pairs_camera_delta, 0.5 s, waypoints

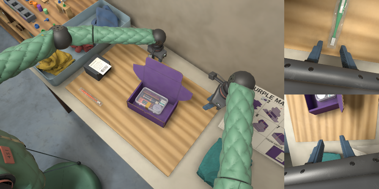R 290 39 938, -29 38 88, 53 -70 48, 40. L 88 -208 1330, 1 49 87, -74 -59 34, 45. Base. Camera 1108, -1 -48 -88

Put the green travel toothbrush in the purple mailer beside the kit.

R: position x=+0 y=+0 z=+0 rotation rx=+0.0 ry=+0.0 rz=+0.1 | L: position x=+1 y=+6 z=+12 rotation rx=+0.1 ry=+0.1 rz=-0.1 | base forward=+0 left=+0 turn_left=+0.0
